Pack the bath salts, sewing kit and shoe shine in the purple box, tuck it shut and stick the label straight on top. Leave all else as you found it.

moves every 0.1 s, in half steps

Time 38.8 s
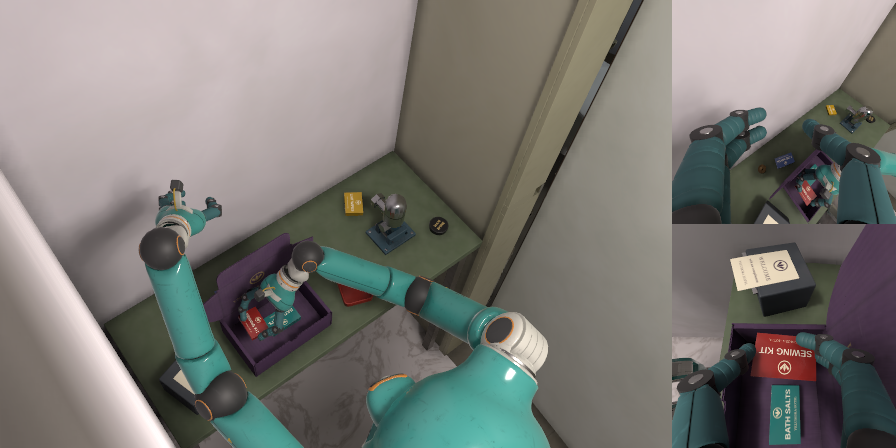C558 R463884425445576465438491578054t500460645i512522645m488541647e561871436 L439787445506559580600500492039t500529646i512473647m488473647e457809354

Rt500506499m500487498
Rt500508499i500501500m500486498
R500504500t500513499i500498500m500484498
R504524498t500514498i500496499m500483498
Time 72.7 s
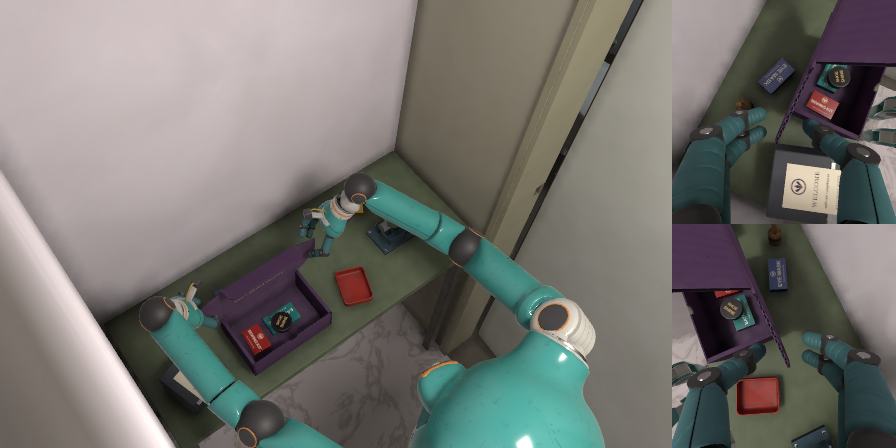C558 R496869471453588490474497597039t500471645i512528646m488528647e587851458 L434869424523588543585503448039t500529646i512473647m488473647e474832347

hold
Rt500504500i500497500m500495499 L500500500t500495500i500505500m500505500
Ri500496500 Li500506500m500506500
Rt500504500i500496500m500495500 Lt500495500
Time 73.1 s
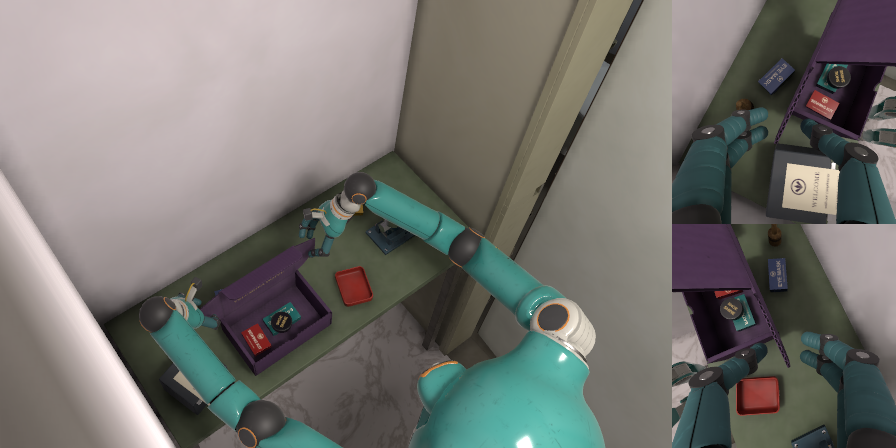C558 R496869471453588490474497597034t500474645i512526646m488525646e587851458 L434869424523588543585503448033t500526646i512476647m488476647e474832347

Rt500504500i500496500m500496500 Lt500495500i500506500m500506500
Rt500504500i500496500m500496500 Lt500495500i500506500m500506500
Rt500504500i500496500m500495500 Lt500495500i500506500m500506500
Rt500504500i500496500m500496500 Lt500495500i500506500m500506500
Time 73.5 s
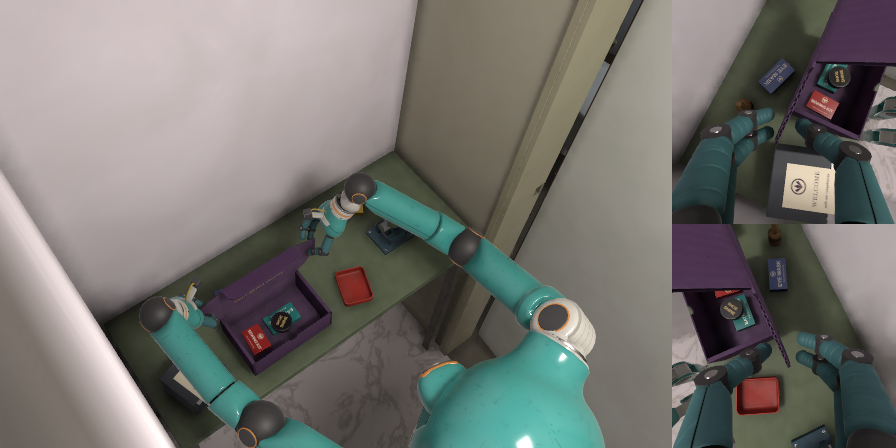C558 R496869471453588490474497597025t500478645i512522646m488520646e587851458 L434869423523588543585503448021t500521646i512482647m488482647e474832347

Rt500504500i500496500m500496500 Lt500495500i500506500m500506500
Rt500504500i500496500m500495500 Lt500495500i500506500m500506500
Rt500504500i500496500 Lt500495500i500506500m500506500
Rt500504500i500496500m500496500 Lt500495500i500506500m500507500
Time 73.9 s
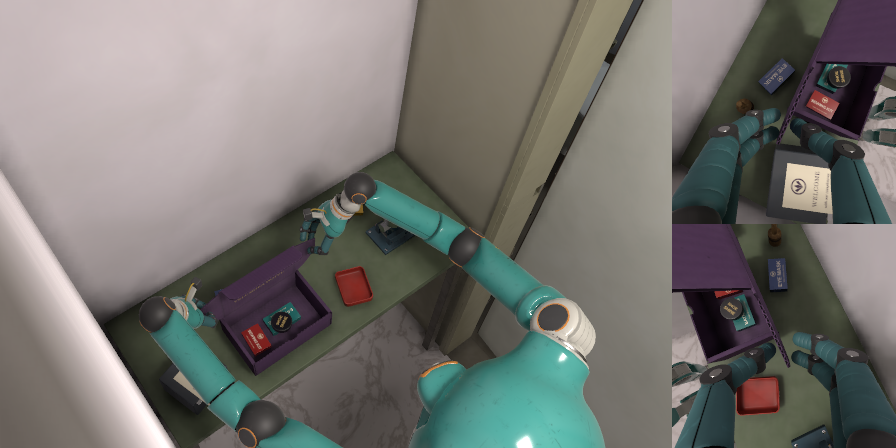C558 R496869471453588490474497597016t500483645i512517646m488515646e587851458 L434869423523588543585503448009t500515646i512489647m488488647e474832347

Rt500504500i500496500m500495500 Lt500495500i500506500m500501500
Rt500504500i500496500 Lt500494500i500505499m500499499
Rt500504500i500496500m500495500 Lt500494498i500504498m500507497
Rt500504500i500496500m500495500 Lt500486492i500510494m500517493
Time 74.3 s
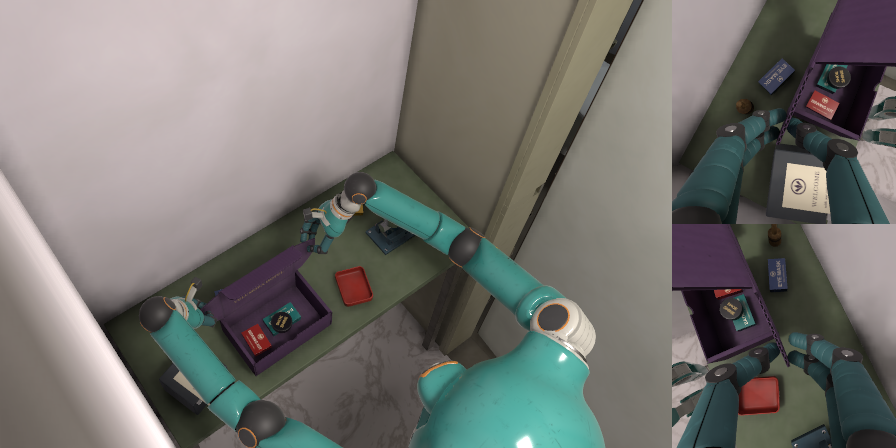C558 R496869471453588490474497597007t500487645i512513646m488511647e587851458 L434869423523588543585503448001t500510646i512495646m488488647e474832347

Rt500502500i500496500m500499500 Lt500478486i500517490m500525488
Rt500499500i500496500m500501499 Lt500476485i500517490m500524488
Ri500496500m500501499
Ri500496501
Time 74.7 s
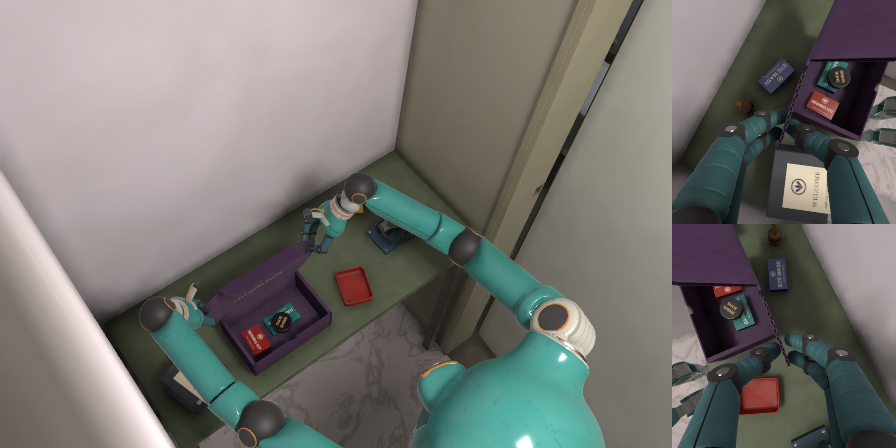C558 R496869471453588490474497597005t500488646i512509646m488511647e587851458 L434869424523588543585503448000t500509644i512497645m488492647e474832347

Ri500496500
Rt500510496i500494497m500492497
Rt500520491i500488493m500485494
Rt500522488i500486492m500482492
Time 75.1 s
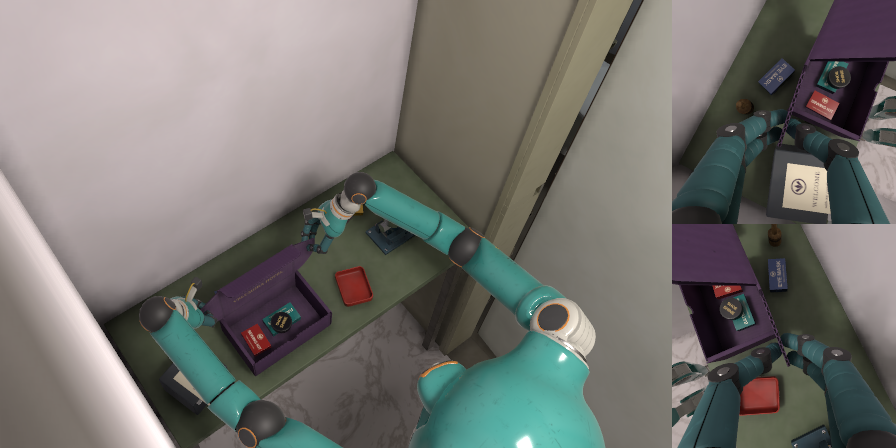C558 R496869471453588490474497597000t500490645i512504646m488510646e587851458 L434869424523588543585503448000t500509644i512497645m488492647e474832347

Rt500521488i500486492m500482491
R502500500500502502500t500522487i500484491m500481491 L502500498500498500500
R506500494502508504500 L506500494502492502500
R510500486504514506500 L510502488506486504500
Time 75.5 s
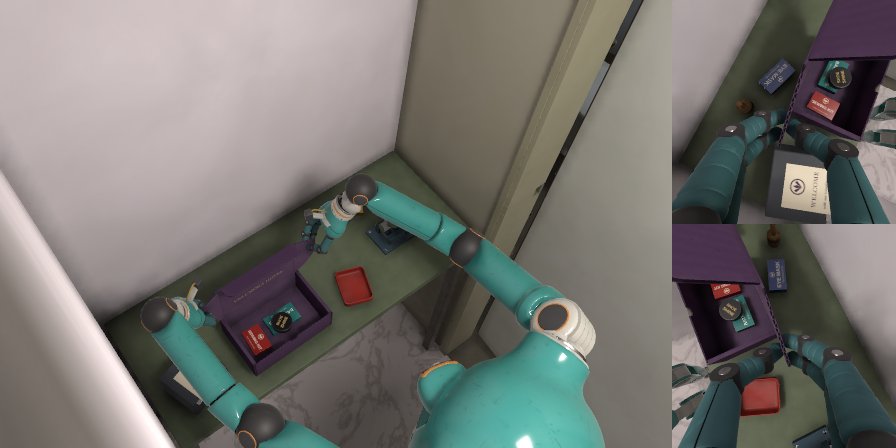C558 R496869471452587491475496597000t500492644i512504645m488509646e588852458 L435869423522588543586504449000t500509644i512497645m488492646e473836345

R513502480506520508500 L515504481508480504500
R513502478506522508500 L517504479510478504500
R511502478504524506500 L517504481508476502500
R509502480502526506500 L518502485508474500500
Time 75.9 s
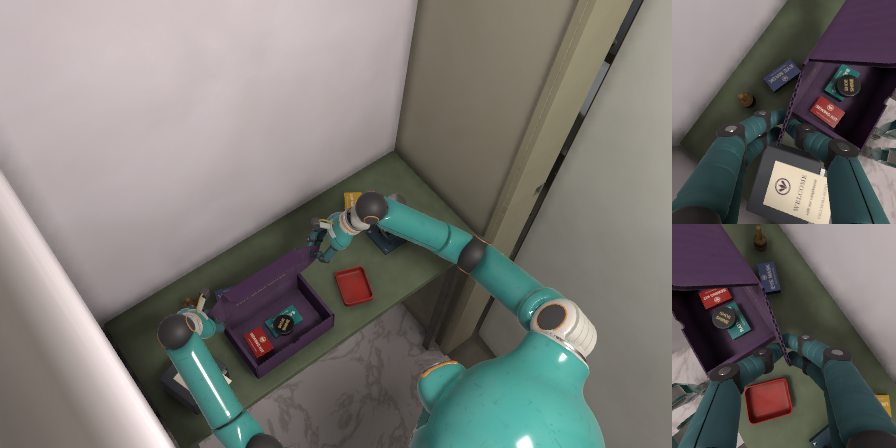C558 R499870467447585504493490599000t500492644i512504645m488509646e593858457 L438870419510585552593510465000t500509644i512497645m488492646e474851335

R507504480502526506500 L518504487506476500500
R505504478500524506500 L520504489506476498500
R503504478500524506500 L520506491506476498500e511534474
R501504478500526506500 L522506493506476498500
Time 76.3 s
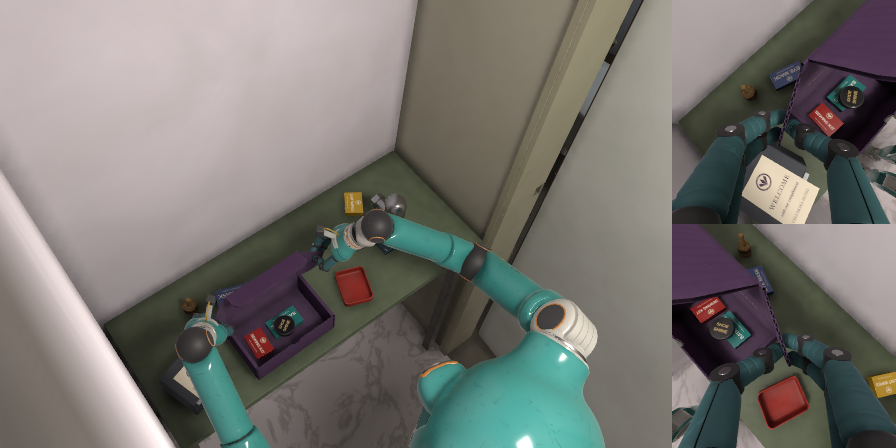C558 R501870463446582516512489599000t500492644i512504645m488509646e594863454 L441870417500582557598511484000t500509644i512496645m488492646e476860329

R499504476500526506500 L522506495506474498500
R497504476500524506500 L524506497506476498500
R495506476498524506500 L524508499506476498500
R493506476498524506500 L524508499506476498500
